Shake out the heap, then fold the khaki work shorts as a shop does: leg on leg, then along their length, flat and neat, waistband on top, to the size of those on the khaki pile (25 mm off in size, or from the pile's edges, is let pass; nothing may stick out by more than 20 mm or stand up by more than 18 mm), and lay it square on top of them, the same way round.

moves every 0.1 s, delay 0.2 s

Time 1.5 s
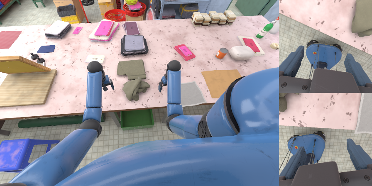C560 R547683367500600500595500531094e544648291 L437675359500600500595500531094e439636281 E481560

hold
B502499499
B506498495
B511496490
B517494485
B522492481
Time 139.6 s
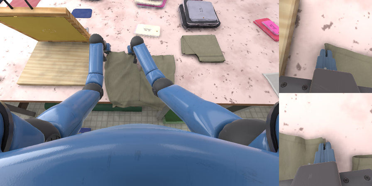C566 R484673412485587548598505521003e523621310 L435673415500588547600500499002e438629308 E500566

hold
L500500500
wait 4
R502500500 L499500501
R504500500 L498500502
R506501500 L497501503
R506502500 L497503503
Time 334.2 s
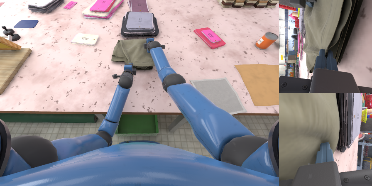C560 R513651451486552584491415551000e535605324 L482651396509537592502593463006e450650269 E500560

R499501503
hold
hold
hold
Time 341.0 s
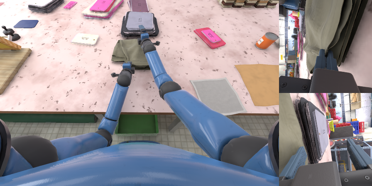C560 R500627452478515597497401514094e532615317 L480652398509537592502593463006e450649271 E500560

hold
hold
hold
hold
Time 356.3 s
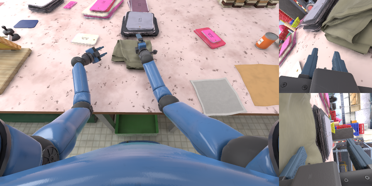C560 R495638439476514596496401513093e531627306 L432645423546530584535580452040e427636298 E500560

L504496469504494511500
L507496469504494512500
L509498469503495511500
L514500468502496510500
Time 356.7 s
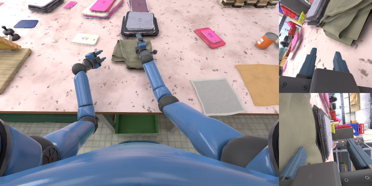C560 R495638440476514596496401513093e531627306 L432643411534531589526588459040e431643286 E500560

L519501467502497510500
L525501466501497510500
L528502467501497510500
L530502471501498510500
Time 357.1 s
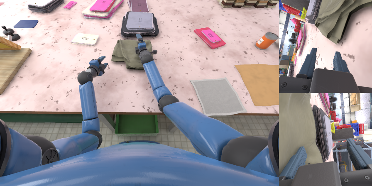C560 R495638440476514596496401513093e531627306 L441643394522533592512592464040e439651266 E500560

L531503474501498509500
L531504479501498506500
L531505483501498504500
L534507487500498502500
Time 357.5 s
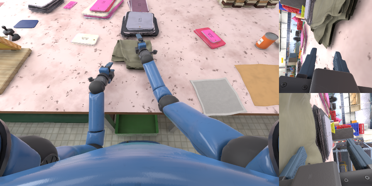C560 R495638440476514596496401513093e531627306 L454645382514534593501594465040e442652253 E500560

L537509489500498500500
L536510492500498500500
L532509496
L525507499500499500500
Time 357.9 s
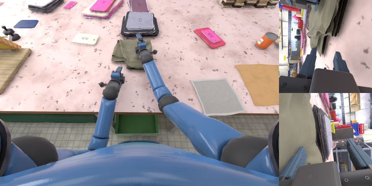C560 R495638440476514596496401513093e531627306 L468648377510534593501594466040e442653249 E500560

L517505500
L508502500
L502501499
hold
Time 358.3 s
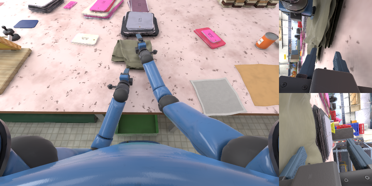C560 R495638439476514596496401513093e531627306 L478650377509534594501594466040e443653251 E500560

L500500500
hold
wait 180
R500499498
R500496497498500500500
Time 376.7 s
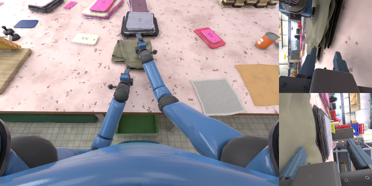C560 R495638439476514596496401513093e531627306 L478651376509534594501594466040e443653251 E500560

R502492494496500499500
R503489491496500499500
R505491486496500500500
R508496480496500501500
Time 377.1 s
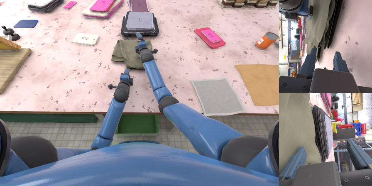C560 R496635437477518595495402518094e532629304 L478651376509534594501594466040e443653250 E500560

R511500471497499501500
R514501463497499501500
R517502457497500502500
R518503454497499502500
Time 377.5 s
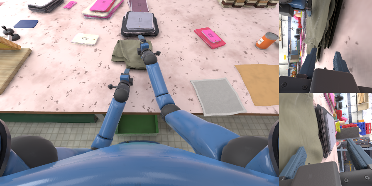C560 R500634424476523594497403523094e536638294 L478651376509534594501594466040e443653250 E500560

R518504452497499501500
R518504453497499501500
R517506456497500502500
R516509460498500501500
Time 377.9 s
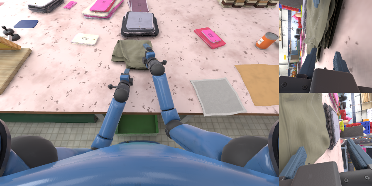C560 R508636403474527593498404528094e542647276 L478651376509534594501594466040e443653251 E500560

R515515462
R514520464
R512522471
R509521478
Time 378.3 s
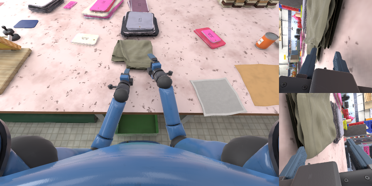C560 R514641388473529592499405530094e545651263 L478651376509534594501594466040e443653250 E500560

R505519485
R502515491
R501508496
R501507498498500500500
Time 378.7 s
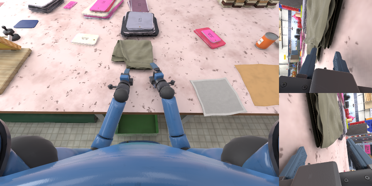C560 R517649379474527592499404528093e549653249 L478651376509534594501594466040e443653251 E500560

hold
hold
R500505499497500500460 L501500501
R500504499497500500460 L501500502
R500502499498500500460 L501500503
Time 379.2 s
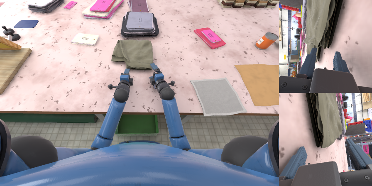C560 R517649379473527593500404528093e549653249 L478651377509534594501594466040e443653251 E500560

R500497501499500500460 L501499504
R500497503499500500467 L502499504
R500501504 L502500505
R500505504 L503501507
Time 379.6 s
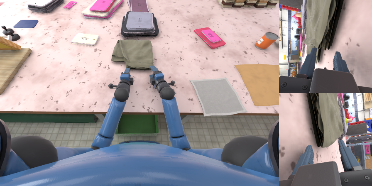C560 R517649379473528592500404530045e548653249 L478651378509534594501594466040e444652252 E500560

R500506505 L503502508
R500506506 L504501507
R500507506 L503501507
R499505506 L503501508
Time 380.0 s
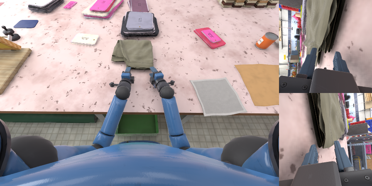C560 R517652381473529592500405530040e548652251 L480651381509534594501594466040e445652255 E500560

R499503506 L502501508
R499502506 L502500508
R499501506 L502500507
R499500506 L502500507
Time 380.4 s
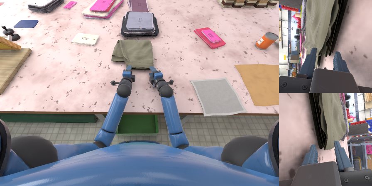C560 R517654384473529592500405530040e548652253 L481651385509534594501594466040e446652258 E500560

R499500506 L501500507
R499500507 L501499508
R498500507 L501500508
R498500507 L501500508
